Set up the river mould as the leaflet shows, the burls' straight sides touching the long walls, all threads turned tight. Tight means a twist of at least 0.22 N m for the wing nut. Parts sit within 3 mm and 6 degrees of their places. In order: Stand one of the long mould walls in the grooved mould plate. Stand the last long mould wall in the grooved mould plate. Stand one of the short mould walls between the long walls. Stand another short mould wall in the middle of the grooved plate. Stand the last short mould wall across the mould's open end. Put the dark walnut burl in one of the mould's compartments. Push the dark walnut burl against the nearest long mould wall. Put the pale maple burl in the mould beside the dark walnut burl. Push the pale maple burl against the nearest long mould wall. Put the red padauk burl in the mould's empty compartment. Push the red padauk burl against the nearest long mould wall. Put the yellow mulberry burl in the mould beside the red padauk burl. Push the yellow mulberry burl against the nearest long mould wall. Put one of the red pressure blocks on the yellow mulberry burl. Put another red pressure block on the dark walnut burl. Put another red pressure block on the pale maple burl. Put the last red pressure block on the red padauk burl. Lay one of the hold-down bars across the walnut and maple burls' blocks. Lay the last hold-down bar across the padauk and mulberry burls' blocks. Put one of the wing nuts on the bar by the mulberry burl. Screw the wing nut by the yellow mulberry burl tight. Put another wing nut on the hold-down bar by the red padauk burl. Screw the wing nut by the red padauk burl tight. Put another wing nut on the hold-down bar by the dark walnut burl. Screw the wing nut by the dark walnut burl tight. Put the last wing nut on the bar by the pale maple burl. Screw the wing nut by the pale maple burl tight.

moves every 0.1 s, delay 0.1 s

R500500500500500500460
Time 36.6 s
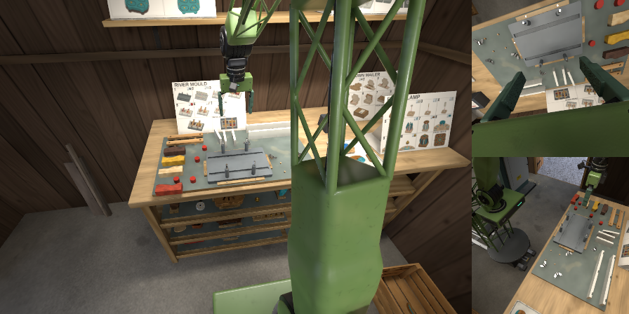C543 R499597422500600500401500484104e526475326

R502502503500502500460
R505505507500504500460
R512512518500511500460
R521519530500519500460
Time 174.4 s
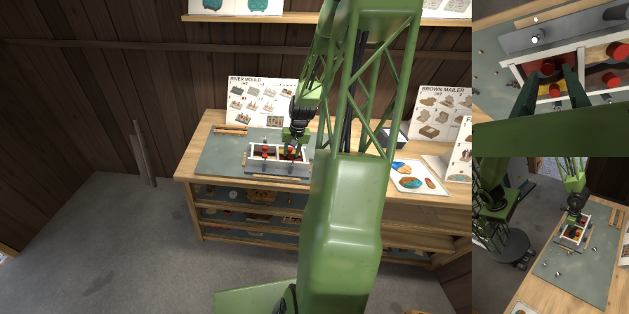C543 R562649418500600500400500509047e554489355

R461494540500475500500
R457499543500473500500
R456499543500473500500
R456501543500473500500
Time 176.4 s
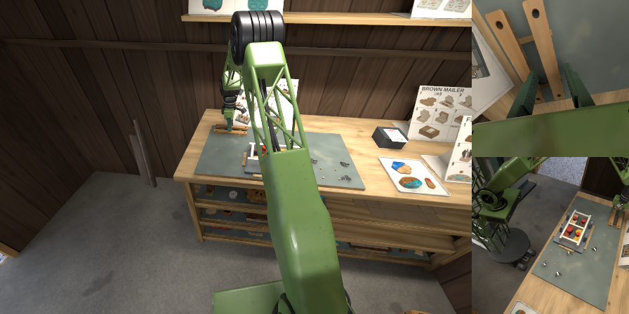C543 R491660486500600500488500401047e512527396

hold
R500508500
R500516500
R500522500
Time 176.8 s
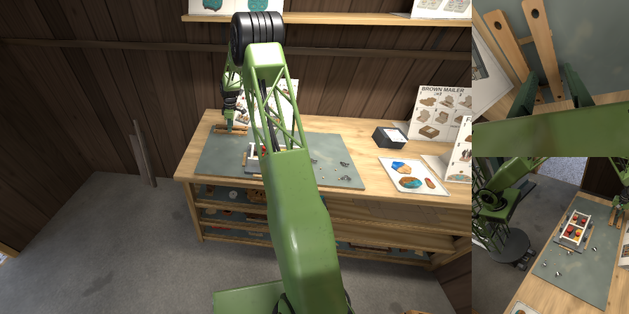C542 R491662486500600500487500401047e512528397

R501521500
R501513500
R500505500500500500460
R500500499500500500460
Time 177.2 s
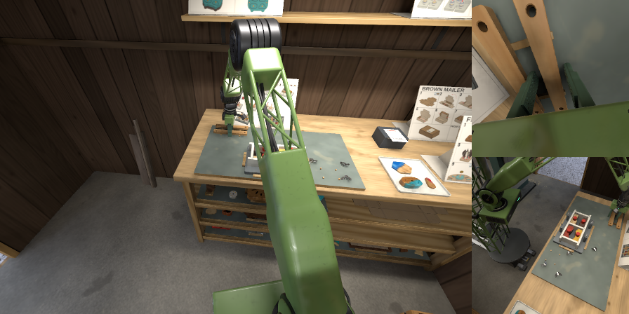C543 R492669486500600500487500401047e512532400

R500500500500500500460
hold
hold
hold
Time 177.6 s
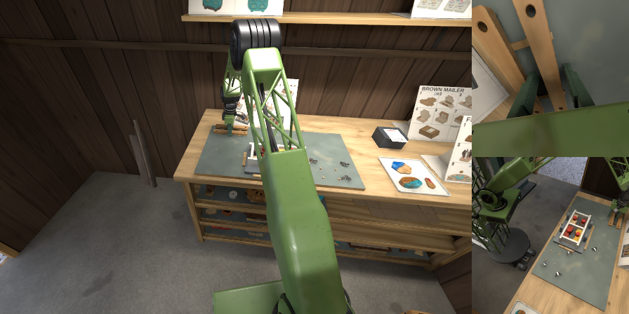C543 R492669486500600500487500401043e512532400

R500500500500500500462
hold
hold
R500496500
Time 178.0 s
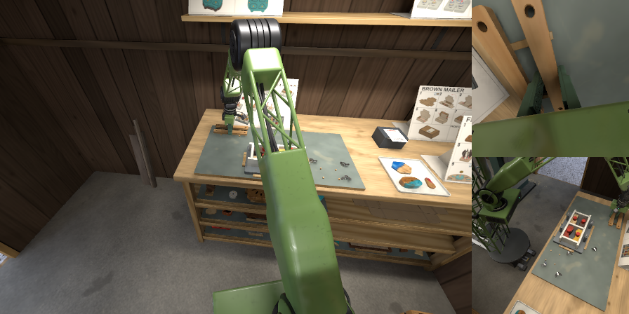C543 R492669486500600500487500401027e512532400

R501489498500502500500
R506475491500507500500
R513462482500514500500
R523454468500524500500
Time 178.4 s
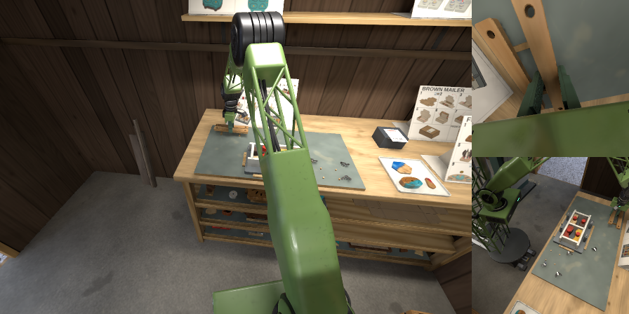C543 R493662484500600500480500402026e513528397

R531453458500532500500
R535458453500536500500
R536466451499537500500
R535480451499537500500
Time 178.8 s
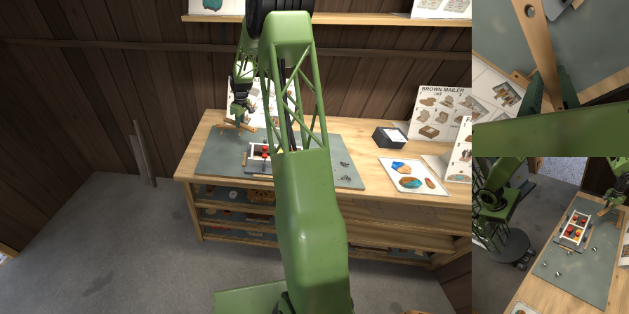C542 R507643466500600501437501422026e521509380

R535491451499537500500
R536499451499537500500
R536500451499537500500
R535499453499536500500
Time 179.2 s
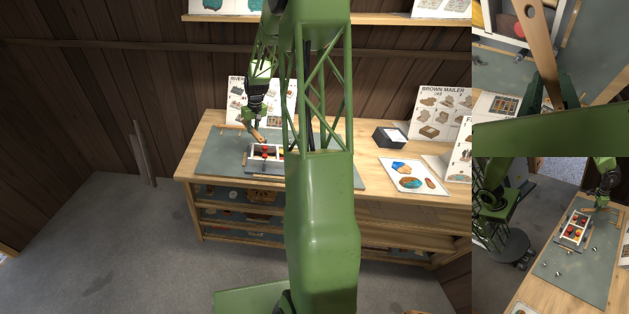C543 R522640445500600501406500467026e530495365

R532500457499534500500
R523500468499525500500
R514501480499515499500
R506508491499507499500
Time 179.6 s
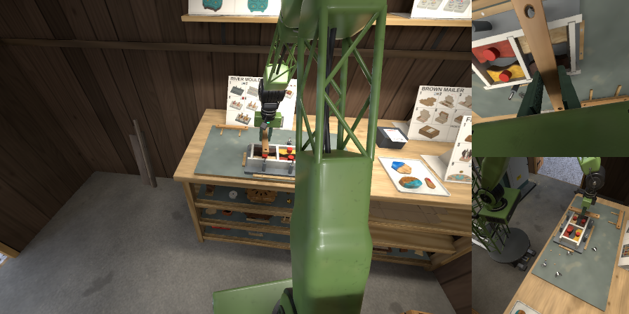C542 R533639429499600501400499509026e538488355

R502513497
R500510500
hold
hold
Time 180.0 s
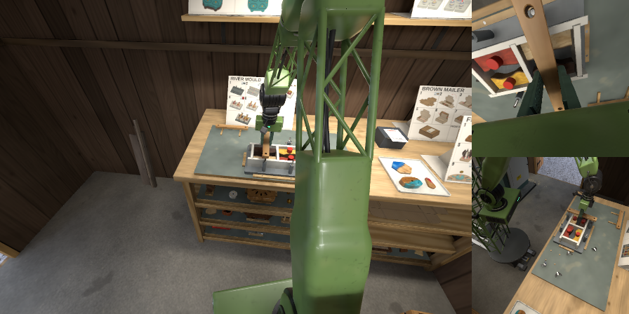C543 R534643427500600500401500513026e538489356

R500503500
R500506499
R500508499
R500508499
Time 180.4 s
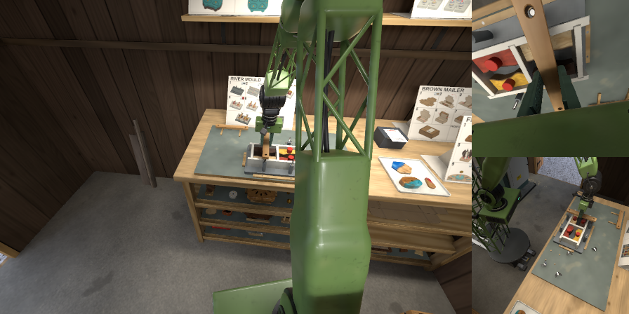C543 R534645427500600500401500513026e538490357

R500509500
R500509500
R500510500
R500510500
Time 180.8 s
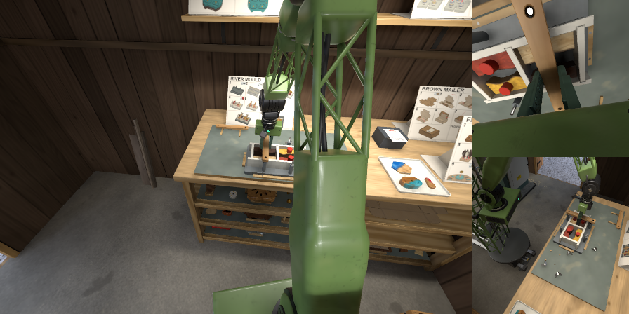C543 R534649427500600500401500513026e538491360

R500510500
R500509500
R500506500
hold
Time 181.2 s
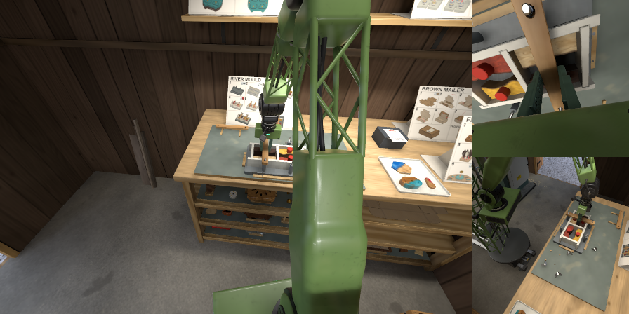C543 R534653427500600500401500513027e538493363

R500502500
hold
hold
R500502500500500500515
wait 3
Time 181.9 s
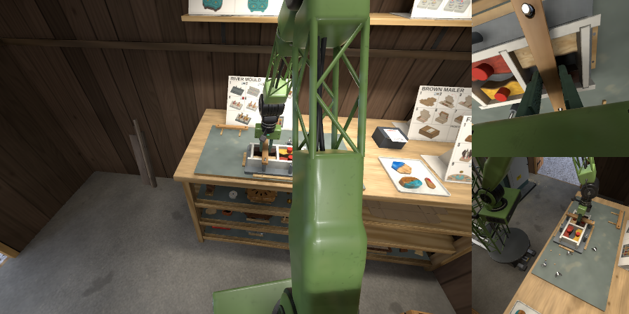C543 R534653427500600500401500513035e538494363

hold
hold
R500493501
R499481501500499500500
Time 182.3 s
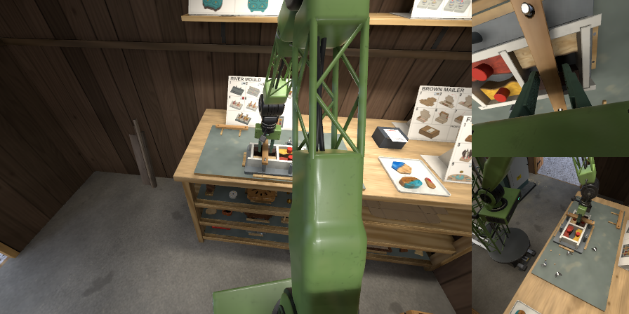C543 R534653427500600500401500513042e538494363

R495476508500494500506
R487480522500486500500
R479489538500478500500
R473496548500471500500
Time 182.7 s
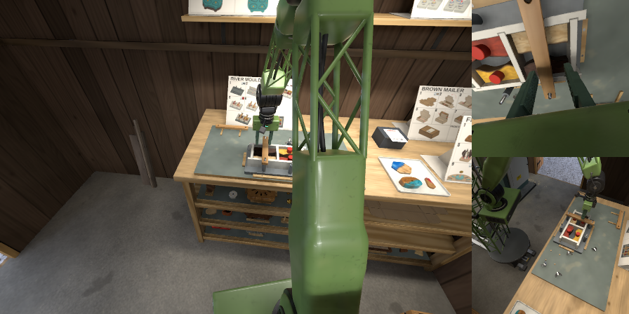C543 R531645434500600500400500498048e537491360

R470500554500467500500
R469501556500465500500
R469500556500465500500
R469500556501465501500
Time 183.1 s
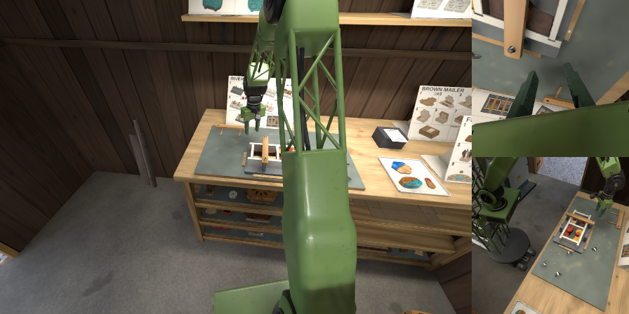C543 R518644457500600499413500451048e530500371

R468501556501466501500
R469501556501466500500
R468507556501466500500
R470516556501466500500
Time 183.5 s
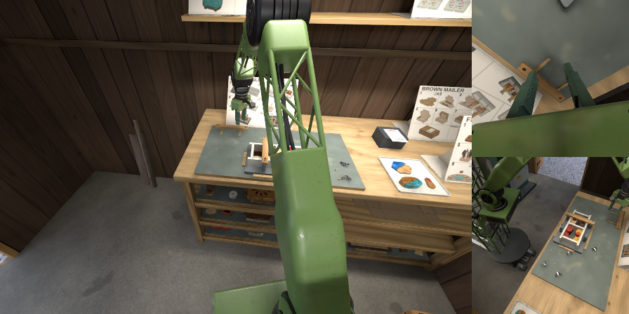C543 R504644481500600500448500414048e522513385

R474527549501470500500
R480535536501478500500
R488531521501487501500
R495521509
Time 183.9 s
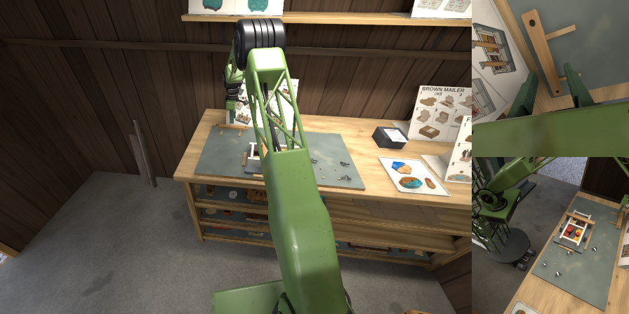C543 R494656499500600500485500401048e515532400

R500511502500499500500
hold
hold
hold
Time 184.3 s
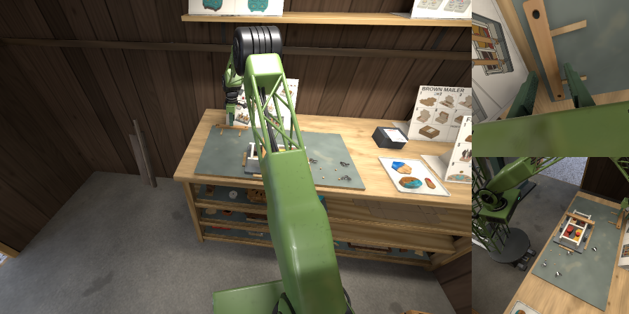C543 R494660500500600500488500401048e514537404

R500508500
R499517500
R499523500
R500521500501500500500
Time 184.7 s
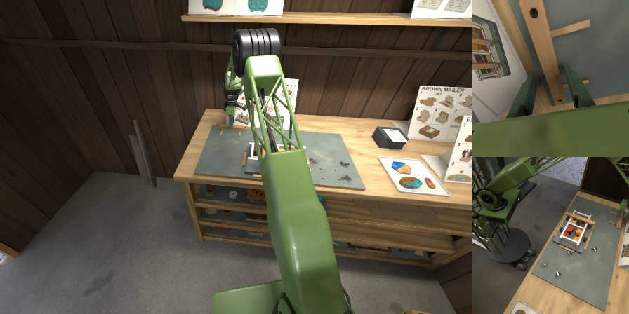C543 R493665500500600500487500401048e514538405

R500513500
R500504500500500500460
R500500500500500500460
R500500500500500500460
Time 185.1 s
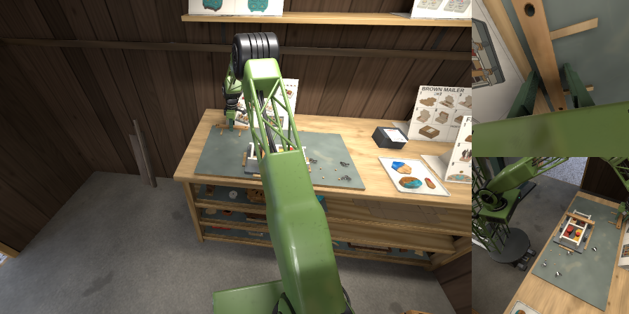C543 R493669500500600500487500401043e513541407

R500500500500500500463
hold
hold
R500499500
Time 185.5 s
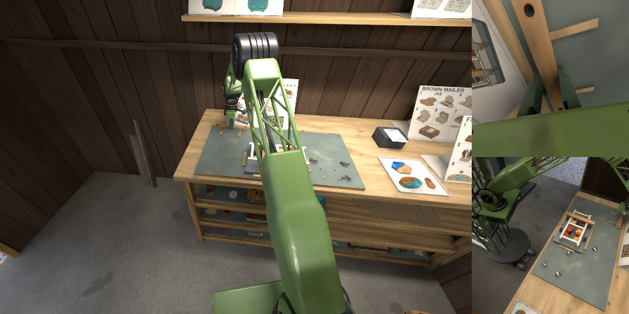C543 R493669500500600500487500401027e513541406

R500495499
R502488498500501500500
R509473491500506500500
R517460481500511500500
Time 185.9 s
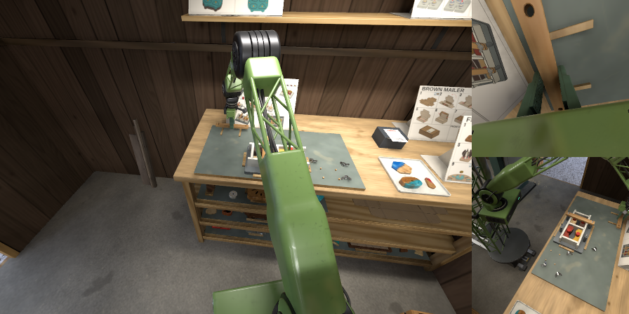C543 R494666499500600500486500401026e513539405

R529451468500518500500
R538452460500524500500
R542458455499526500500
R542468453499527500500
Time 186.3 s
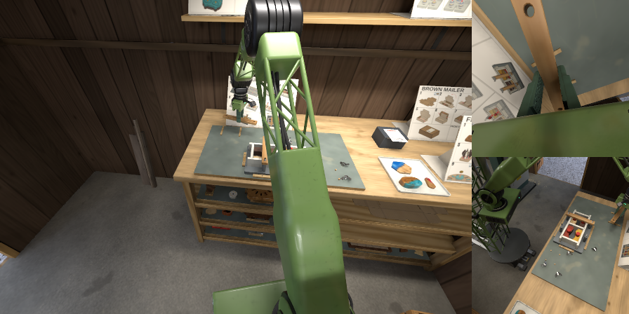C543 R507646485500600501458501409026e521521392

R543483454499527500500
R544494453499527500500
R543500454499527500500
R543500454499527500500
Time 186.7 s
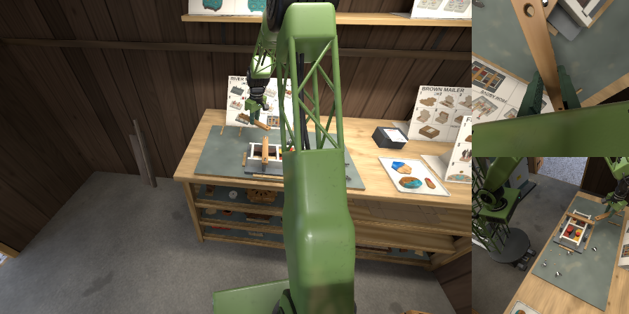C543 R526640465500600501426500433026e532505377

R543499454499527500500
R543500454499527500500
R543500454499527500500
R543500454500527500500
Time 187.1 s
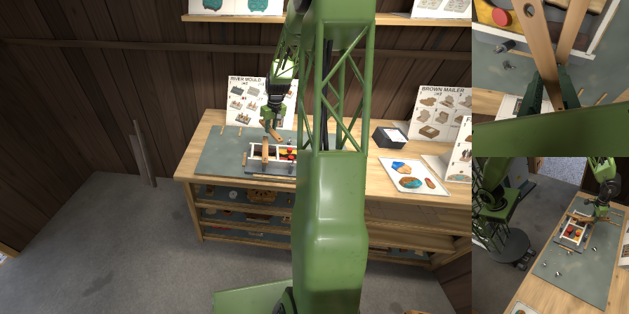C543 R544640446499600500405500468026e542495366

R542500455500526499500
R539500458499525499500
R529500468499519500500
R518501480499512500500
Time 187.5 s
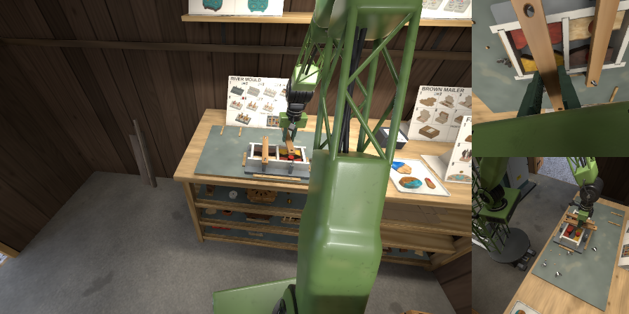C543 R561640427500600501400500505026e552488354

R508507491
R503513498
R500511500500500500500
hold
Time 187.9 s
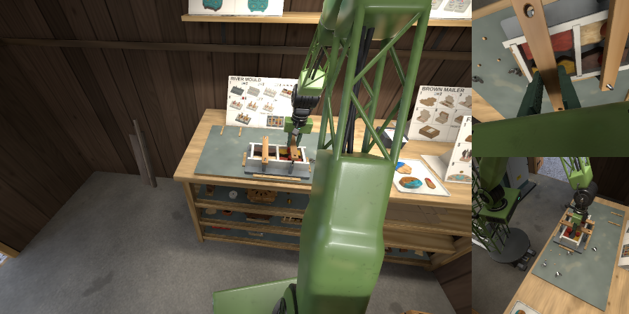C543 R565643424500600500401500512026e555488353

hold
hold
R500504500501500500500
R500507500
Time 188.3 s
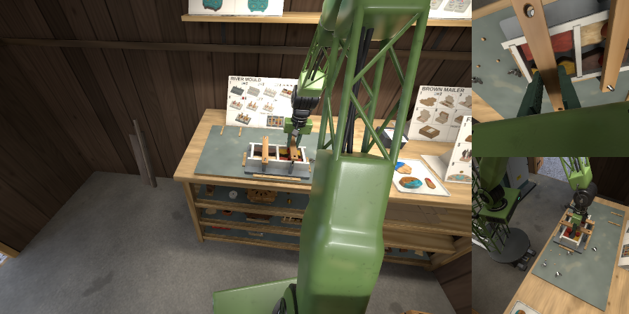C543 R564644424500600500401500512026e555488354

R500510500501500500500
R500510500
R500510500
R500511500
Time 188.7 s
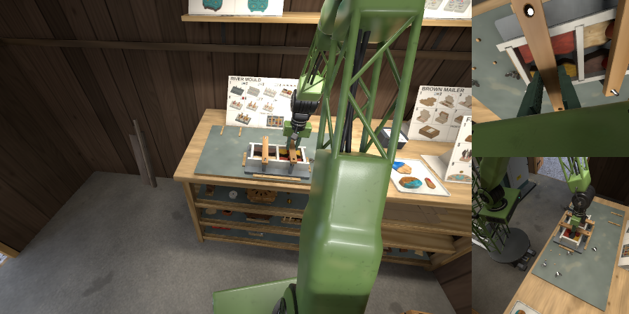C543 R564648424500600502401500512026e555490356

R500511500
R500510500
R500507500
R500504500
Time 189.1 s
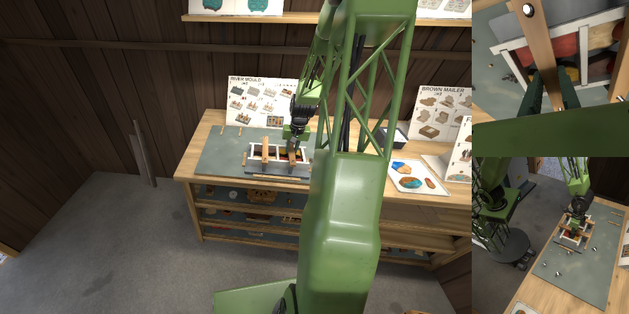C543 R564652423500600502401500512026e556492360

hold
hold
R500501500501500500515
hold
hold
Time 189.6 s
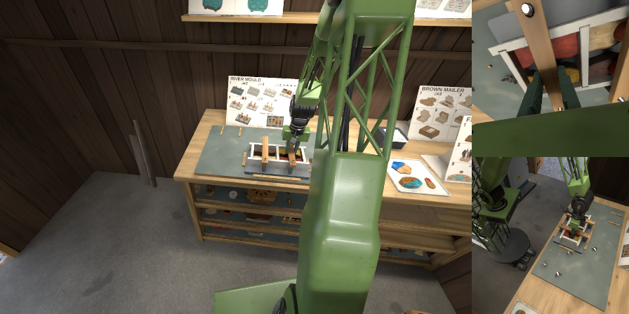C543 R564653423500600501401500512026e556492361

hold
R500498501
R500490500
R500481500
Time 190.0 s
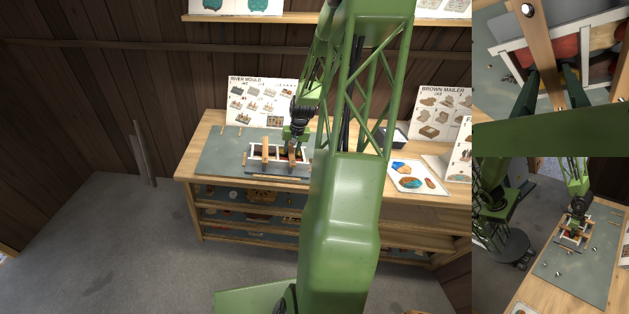C543 R564653424500600502401500512042e556492360

R500477499
R500478500
R500486500
hold
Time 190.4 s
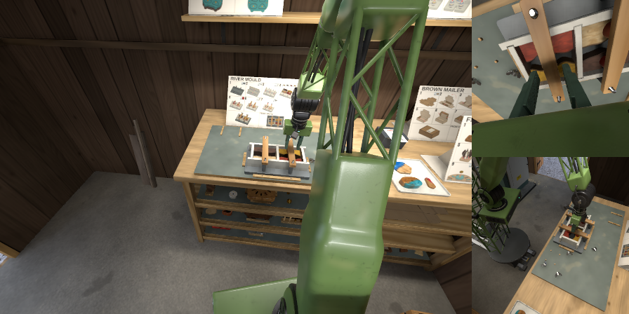C543 R564644423500600502401500512042e555488354

hold
hold
B500500499
B500500491
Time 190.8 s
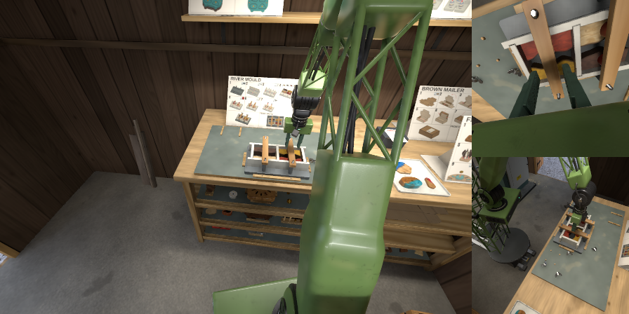C543 R564643424500600502401500512042e555488353

B500500477
B500500460
B500500446
B500500437
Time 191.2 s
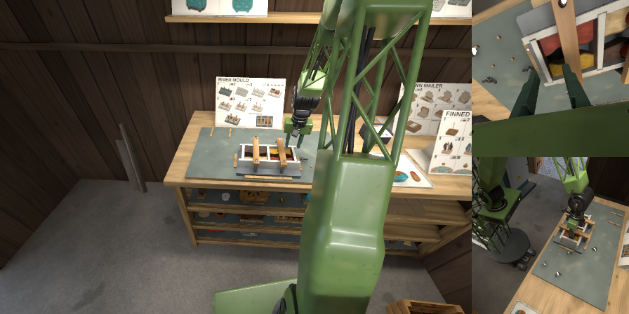C543 R564643423500600502401500512042e553488353

B500500432
B500500431
B500500435
B500500444
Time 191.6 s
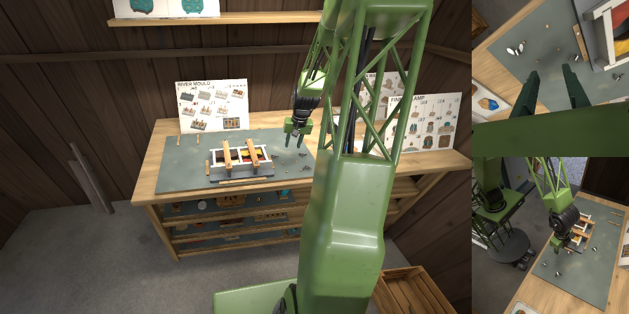C543 R564643424500600502401499512042e552488353

B500500457
B500500472
B500500488
hold
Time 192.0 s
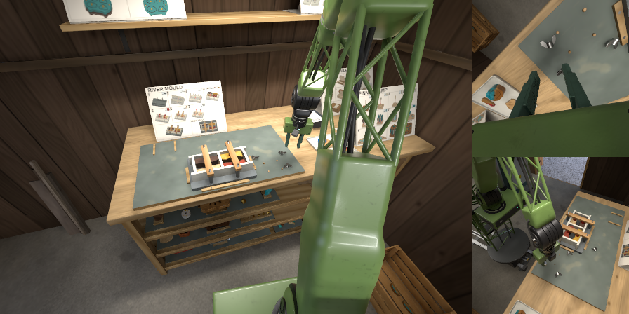C543 R564643424499600502401499512042e554488353

hold
hold
hold
R499501503498502501508
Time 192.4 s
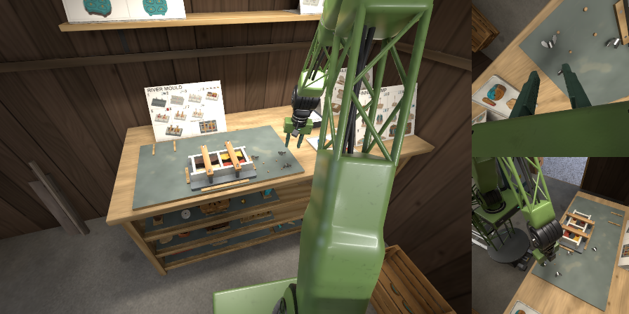C543 R564643423500600502401499512042e555488353

R498504507494505502500
R495510515485510504500
R492514523478515507500
R491516528475517508500
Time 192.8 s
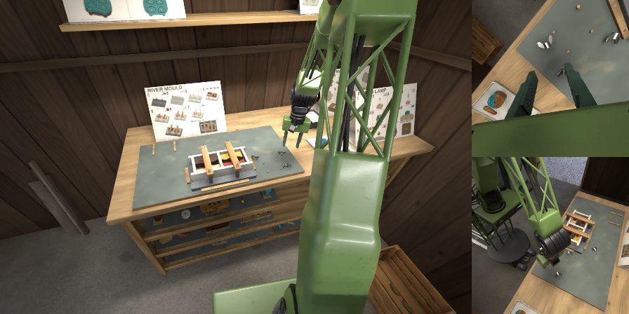C542 R563645428495599487403498523050e556492360

R491514527474516508500
R492515522479512507500
R495519515486508505500
R497519507493505502500
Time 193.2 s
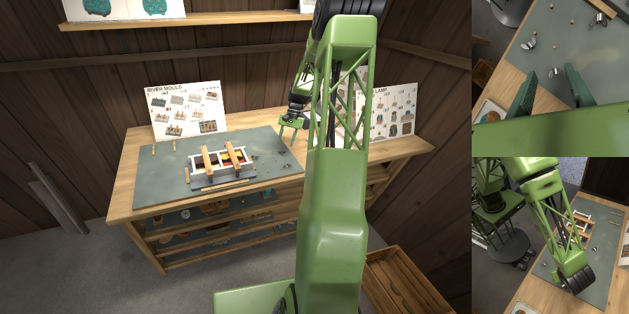C543 R559652438480589459410499543050e560511383

R499519503497502501500
R500513500
hold
R500501500
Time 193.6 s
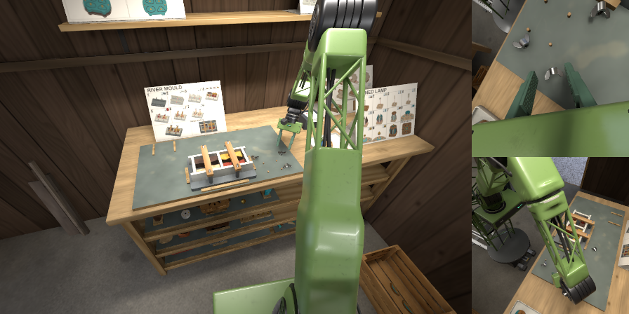C543 R559659439477586455411500546050e562518390

hold
hold
R500505500
R500512501500501500500
